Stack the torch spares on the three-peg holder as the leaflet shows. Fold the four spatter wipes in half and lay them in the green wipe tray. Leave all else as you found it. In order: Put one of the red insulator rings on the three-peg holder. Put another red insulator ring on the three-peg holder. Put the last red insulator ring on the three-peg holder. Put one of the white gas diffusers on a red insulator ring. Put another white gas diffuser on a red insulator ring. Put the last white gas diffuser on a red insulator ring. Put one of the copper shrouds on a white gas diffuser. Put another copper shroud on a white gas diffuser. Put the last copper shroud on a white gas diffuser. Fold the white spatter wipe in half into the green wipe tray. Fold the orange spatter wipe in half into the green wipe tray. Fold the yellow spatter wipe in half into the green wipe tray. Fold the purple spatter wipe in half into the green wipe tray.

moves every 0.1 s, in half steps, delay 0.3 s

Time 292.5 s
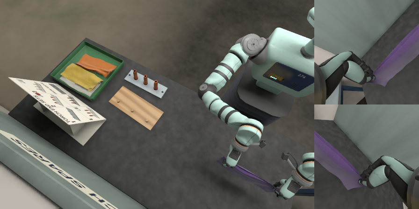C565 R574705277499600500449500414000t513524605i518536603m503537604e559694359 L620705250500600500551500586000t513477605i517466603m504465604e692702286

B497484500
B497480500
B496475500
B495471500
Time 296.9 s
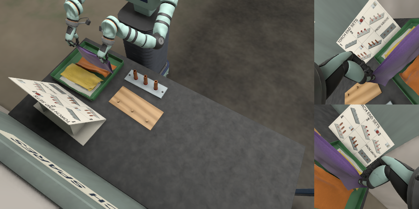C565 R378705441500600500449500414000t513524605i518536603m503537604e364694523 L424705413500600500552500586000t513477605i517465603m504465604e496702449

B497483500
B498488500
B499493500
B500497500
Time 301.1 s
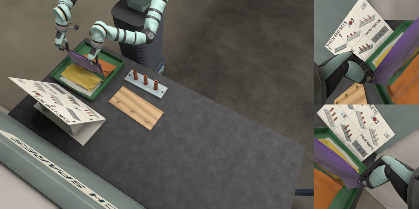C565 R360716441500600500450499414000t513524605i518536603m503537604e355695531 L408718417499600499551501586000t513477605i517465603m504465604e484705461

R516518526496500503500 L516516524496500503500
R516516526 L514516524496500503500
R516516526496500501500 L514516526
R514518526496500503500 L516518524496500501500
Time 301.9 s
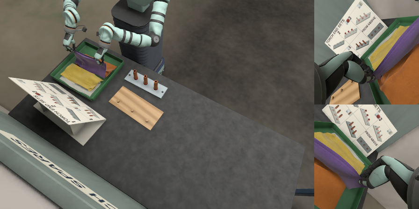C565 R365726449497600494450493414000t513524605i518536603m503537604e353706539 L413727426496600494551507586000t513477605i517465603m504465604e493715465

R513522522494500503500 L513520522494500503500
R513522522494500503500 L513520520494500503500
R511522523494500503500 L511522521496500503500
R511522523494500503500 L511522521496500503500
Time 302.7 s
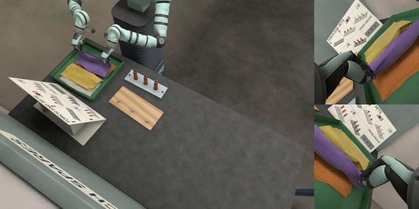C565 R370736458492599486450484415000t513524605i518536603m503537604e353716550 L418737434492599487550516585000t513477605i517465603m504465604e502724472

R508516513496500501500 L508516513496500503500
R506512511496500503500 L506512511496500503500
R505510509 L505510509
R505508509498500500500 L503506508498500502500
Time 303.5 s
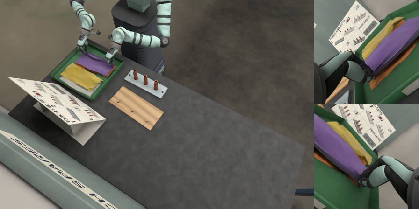C565 R374745464488597480451477416000t513524605i518536603m503537604e354721557 L421745439488597480549523584000t513477605i517465603m504465604e509729477

R500498502498500502500
hold
R500498502500500500500 L500496502
hold
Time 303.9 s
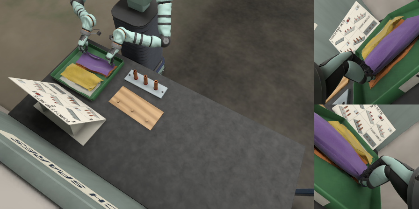C565 R374746464488597480451477416000t513524605i518536603m503537604e354721558 L422746440488597479549524584000t513477605i517465603m504465604e510729477

hold
R502496502
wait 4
R501498504t502528489i498487493m501494496 L502498502t502472489i498511494m501505497
R503500504502500500500t501515495i500501499m500506500 L503500504t501484495i500498500m500492501
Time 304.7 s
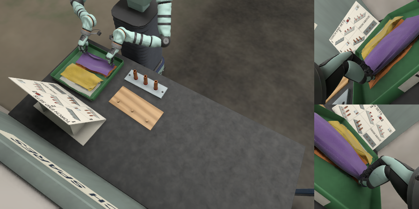C565 R374746464488597479451476416000t513524605i518536603m503537604e354721558 L421746440488597479549524584000t513477605i517465603m504465604e510729477

R503502504504500497500t500496499i501523503m500522502 L503502506502500498500t500503499i501476504m500477502
R503502506t499487500i501531503m499529502 L503502506504500497500t499512500i501468503m500469502
R503502506502500498500t499482500i499526500m501525500 L503500504t499517500i500473500m501474500
Rt499487501i499516499 L503500504502500500500t499513500i499483498
R502498502502500500500i499506499m501506499 Li499494499
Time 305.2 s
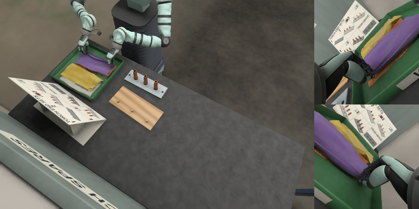C565 R374747465489597481451478416008t513527603i518546605m503548605e354722558 L422747441489597480549522584008t514474604i518454606m503452605e510729477

Ri500502500 Li500498500m500499500
hold
hold
hold
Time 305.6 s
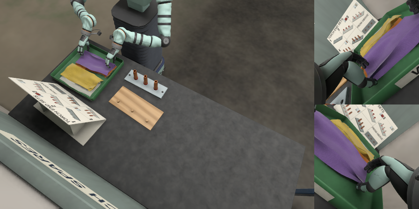C565 R375748465490598482451479416045t512511605i517568605m504568605e354722558 L422748441489598482549521584044t512489604i517432605m504432605e510729477

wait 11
R501488504 L501490504502500500500
R501478504 L503480504
R503464504502500500500 L503464504502500498500
R503452506504500497500 L503452504
R503446504e493484483 L503446504502500498500
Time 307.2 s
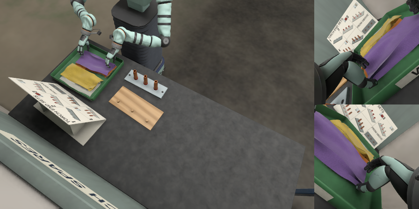C565 R375747466490598482451479416045t512510605i517568605m504568605e354722558 L422747441489598482549521584044t512490604i518432605m504433605e510729477

R502442502502500500500 L501442504e478488485
R502440502502500500500 L500440502502500500500e475486483
R502442502 L502440502e474486488
R500444502 L503444504
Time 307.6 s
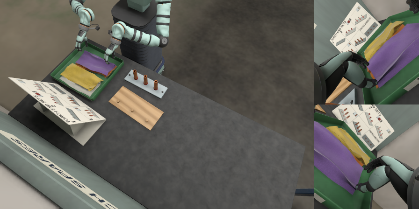C565 R375736466491598484450481415045t512510605i517568605m504568605e353720555 L423736442491598484550519585044t512490604i518432605m504433605e507728476

R502446502 L501448504
R503460504 L500460502
R500474502 L500474502
R500486502 L500486502
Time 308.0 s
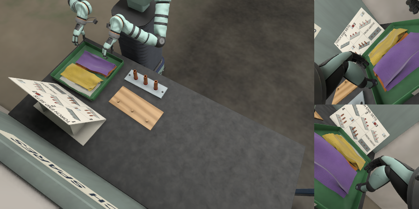C565 R375724466491598485450482415045t512510605i517568605m504568605e353716551 L423724442491598485550518585044t512490604i518432605m504433605e502726473

hold
hold
hold
hold
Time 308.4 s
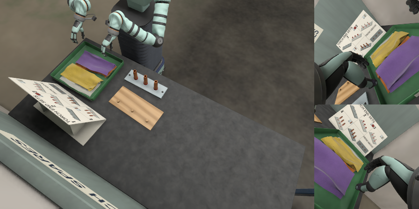C565 R375720466491598485450482415045t512510605i517568605m504568605e353715548 L422720442491598485550518585044t512490604i518432605m504433605e498725473

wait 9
R503494504t500495500i500505500m500505500 L503494504t500505500i500495500m500494500
R505492507t500489500i500511500m500511500 L505492507t500511500i500489500m500489500
R508488513t500484500i500516500m500516500 L508488513t500516500i500484500m500484500
R510486517498500500500t501483498i500514500m500518500 L510484517498500500500t501517499i500486500m500482500
R513482520i500509499 L513482522
R514478524498500502500i500506499 L514480524498500502500i500494499
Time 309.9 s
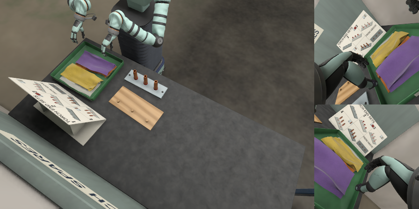C565 R375719467491598485450482415053t512507605i518572605m504572605e354715548 L423719442491598485550518585053t512493604i518428605m504428605e498725473

R516478526496500503500 L514478524496500503500
R514478524 L514478524t500501500
R514478524498500502500 L514478524498500500500e491506507
R516480524498500502500 L514480524498500500500
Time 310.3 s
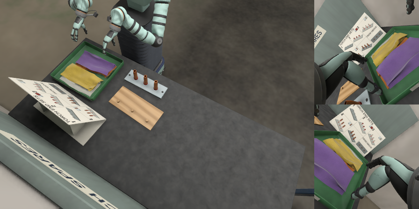C565 R378716471490598483450481415081t513491603i518585605m504589605e354716549 L425716447490598483550519585080t513510603i518413605m503411605e497727475

R516480524498500502500 L514480524498500502500
R514478524 L514478524498500502500
R513480522498500500500e507504495 L513480522496500501500
R511484519498500500500 L511484519
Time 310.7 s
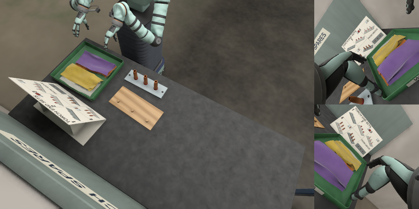C565 R381712476489598481451478416081t513490603i518588605m504590605e356718549 L428712451489598481550522584080t513511603i518411604m503410605e495728477

R508488513498500502500 L508488515
R505490509 L505490509
hold
hold
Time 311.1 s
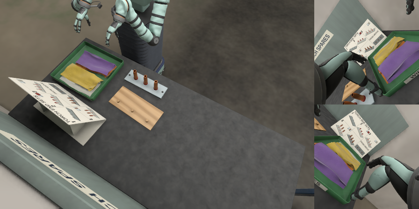C565 R383709480489597480451477416081t513490603i518588605m504590605e359719548 L431709456488597480549524584080t513511603i518411604m504410605e491731482

hold
hold
hold
hold
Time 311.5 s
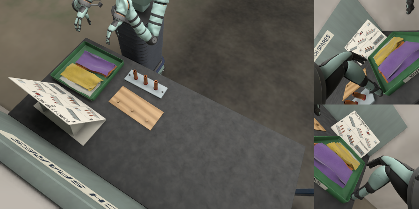C565 R384707481488597479451476416081t513490603i518588605m504590605e359720547 L431707457488597479549524584080t513511603i518411604m504410605e489732484

hold
hold
hold
hold
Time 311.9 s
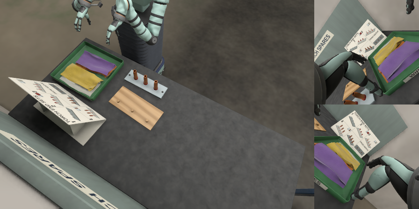C565 R384707481488597479451476416081t513490603i518588605m504590605e359720547 L431707457488597479549524584080t513511603i518411604m504410605e489732484

hold
hold
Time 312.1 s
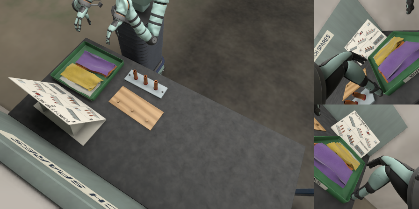C565 R384707481488597479451476416081t513490603i518588605m504590605e359720547 L431707457488597479549524584080t513511603i518411604m504410605e489732484

hold
hold
hold
hold
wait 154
done
